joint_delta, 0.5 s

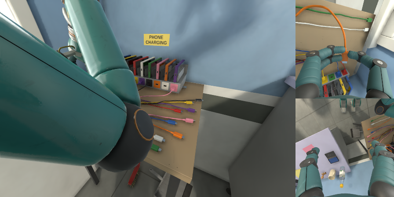R joints 117 52 -54 97 120 -115 -8, 361 -92 446, 0 0 -100, 0 100 0, 126, tips 0 -75 146, 12 74 147, -12 74 147. L joints 49 -11 61 133 -61 -107 -151, 267 498 110, -7 46 -89, -38 81 45, 7, tips 0 15 129, 12 -7 130, -12 -13 130. Torso joints 477. Base. Head 46 31. Camera 171 65 253, 60 62 -52, 72 -70 0

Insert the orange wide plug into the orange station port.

R499500500500499501499500 L477436300426469435591493t500487493i500510495m500510495 E499500
